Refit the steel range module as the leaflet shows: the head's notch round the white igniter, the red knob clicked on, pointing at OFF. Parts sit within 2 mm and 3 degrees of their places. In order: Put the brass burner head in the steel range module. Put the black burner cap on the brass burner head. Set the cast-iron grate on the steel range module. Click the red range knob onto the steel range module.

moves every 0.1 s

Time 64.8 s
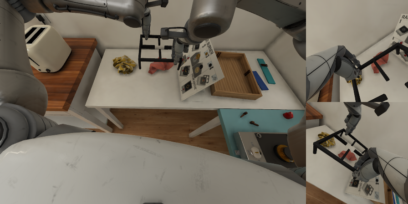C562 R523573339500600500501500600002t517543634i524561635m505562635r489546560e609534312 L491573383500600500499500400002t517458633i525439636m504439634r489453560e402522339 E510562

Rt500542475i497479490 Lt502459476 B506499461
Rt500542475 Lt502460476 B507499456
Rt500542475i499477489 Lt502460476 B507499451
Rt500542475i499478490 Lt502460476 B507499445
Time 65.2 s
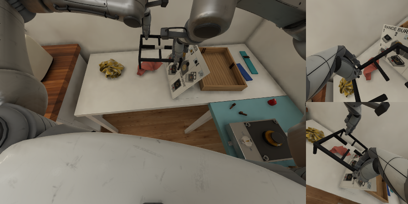C562 R523573339500600500501500600002t517543634i524561635m505562635r489546560e609533312 L491573383500600500499500400002t517458633i525439636m504439634r489453560e402522339 E510562

Rt499542475i497480491 Lt502460476 B508499440
Rt499542475i495482492 Lt501459476m501519489 B509499436
Rt499542475i497480491 Lt501459476 B510499432
Rt499542475i499478490 Lt501460477m500519490 B510499427
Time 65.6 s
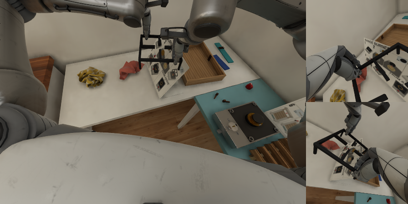C562 R523573339500600500501500600002t517543634i522561635m505561635r489546560e609533312 L491573383500600500499500400002t517458633i525439636m508439634r489453560e402522339 E510562

Rt499542475 Lt501460476m498517491 B510499424
Rt498542475i500477489 Lt501460477 B511499422
Rt498542475 Lt501460476 B512498420
Rt498542475i498479490 Lt501460476m495516492 B512498418
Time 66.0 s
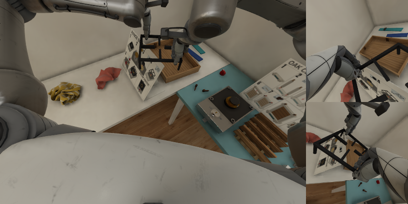C562 R523573339500600500501500600002t517542634i525561635m505561635r489546560e609533312 L491573383500600500500500400002t517458633i526439636m511439634r489453560e403522339 E510562

Rt498542475i497481492 Lt501460477 B511498417
Rt498543475i495484493 Lt501460476 B511498416
Rt498543474i493486494 Lt501460477m497517491 B512499416
Rt498543475i493484493 Lt501460477 B512499417
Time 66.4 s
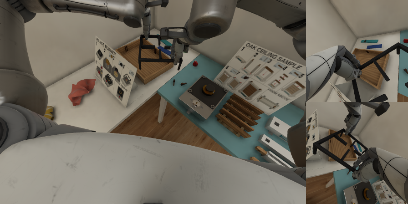C562 R522573338500600500501500600002t517542634i527561635m505561635r489546560e608533312 L491573383500600500500500400002t517458633i525439636m510439634r489453560e402522339 E510562

Rt498542475i495482492 Lt501460476 B511498417
Rt498542476m500480488 Lt501460476 B511498419
Rt498542475 Lt501460476 B511499421
Rt498542475 Lt501460477 B511499424
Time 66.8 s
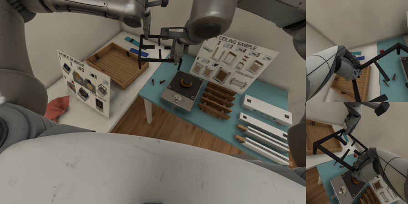C562 R523573338500600500501500600002t517542634i529561635m508561635r489546560e608533312 L491573383500600500500500400002t517458633i526439636m511439634r489453560e402522339 E510562

Rt498542475m497481488 Lt501460477 B510498427
Rt498542475 Lt501460477 B510498430
Rt498542475 Lt502460477 B509499434
Rt498542475 Lt502460477 B508499439
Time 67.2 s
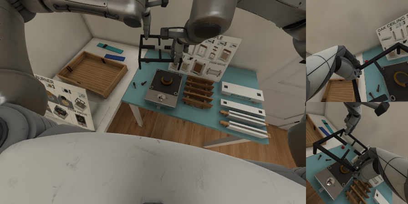C562 R522573338500600500501500600002t517542634i529561635m506561634r489546560e608533312 L491573383500600500500500400002t517458633i526439636m510439634r489453560e402522339 E510562

Rt498542475 Lt502460477 B508499444
Rt498542475 Lt502460477 B508500448
Rt498542475 Lt502460477m495518490 B506500454
Rt498542476 Lt502460477 B505499460
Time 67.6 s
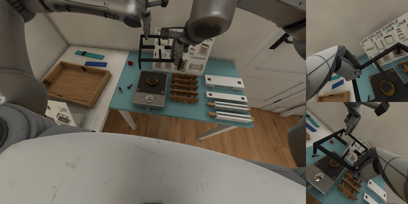C562 R522573339500600500501500600002t517542634i529561635m506561634r489546560e608533312 L491573383500600500500500400002t517458633i525439636m509439634r489453560e402522339 E510562

Rt498542476 Lt502460477 B505499466
Rt498542476i493482492 Lt502460477 B504500472
Rt498542475 Lt502460477 B503500478
Rt498542475i494480491 Lt502460477 B502500485
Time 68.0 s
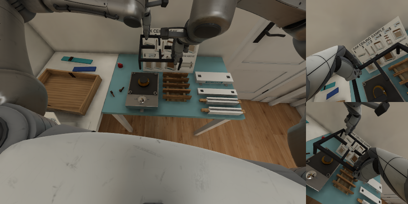C562 R522573339500600500501500600003t517543634i525561635m506561635r489546560e608533312 L491573383500600500499500400003t517458633i525439636m507439634r489453560e402522339 E510562

Rt498542475i496479490 Lt502460477 B501500492
Rt498542476i498478490 Lt502460477
Rt498542476i501476489 Lt502460477
Rt498542476i503475488 Lt502460477
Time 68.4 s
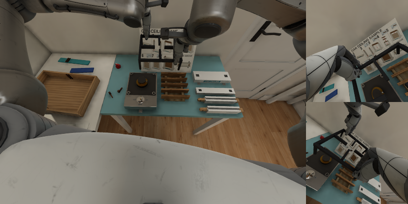C562 R522573339500600500501500600002t517543634i520561635m506561634r489546560e608534312 L491573383500600500499500400003t517458633i525439636m507439634r489453560e402522339 E510562

Rt497542476i501477489 Lt502460477
Rt497542475i498479490 Lt501460477
Rt497542475i497480491 Lt501460477i495524488
Rt497542476i499478490 Lt501460477
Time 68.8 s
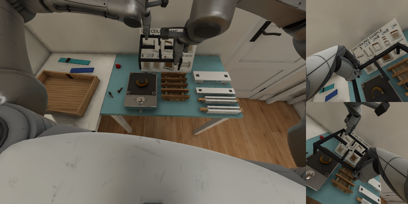C562 R522573339500600500501500600002t517543634i521561635m506561634r489546560e608534312 L491573383500600500499500400003t517458633i526439636m507439634r489453560e402522339 E510562

Rt497542476i500477489 Lt501460477
Rt497542476i496482492 Lt501460477
Rt497542475i494483492m499481489 Lt501460477
R497502499t497542475 L498502499t501460477
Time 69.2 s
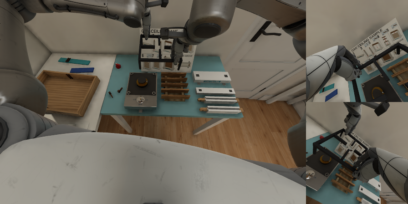C562 R523573339500600500501500600002t517543634i527561635m507561634r489546560e608533312 L491573383500600500500500400003t517458633i526439636m507439634r489453560e402522339 E510562

R491512501t497542476i495482492 L492512501t501460477
R484524503500501499500t497542475i495481491 L485523504t501460477
R477534506501501499500t497542475 L478534506500501499500t501460477
R473539507501501499500t496542476i496480491 L474540507501501499500t501460477
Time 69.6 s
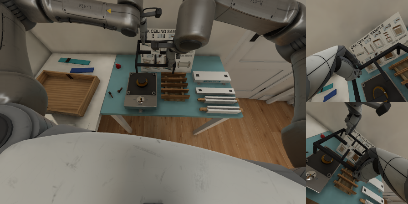C562 R516583341501600500502500600002t517543634i523561635m507561634r489546560e602539316 L485583385500600500499500400003t517458633i526439636m507439634r489453560e397528338 E510562

R472542506t496542476i498479490 L472543507501501499500t501460477e478524490
R472543506501501500500t496542475 L473543507501501499500t501460477e481524490
R472543506502501500500t496542476i497480491e471532508 L474543507501501499500t501460477e482525489
R473543506502501500500t496542475i496481491 L475543507501501499500t501460477e485525490
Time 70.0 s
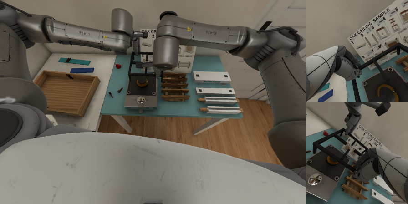C562 R504603344502600501504499600002t517542634i528561635m507561634r489546560e589552321 L473603389501600501497501400002t517458633i526439636m507439634r489453560e388539333 E510562

R475544505501501500500t496542475i494484493 L476545506501501499500t501460477e488526491
R480543504t497543475i492485493 L481544505t501460477e492526493
R488542502501500500500t497542476i494482492 L487542502t501460477e497526496
R494537501t496542476i495481492 L494536500t501460477e500523498
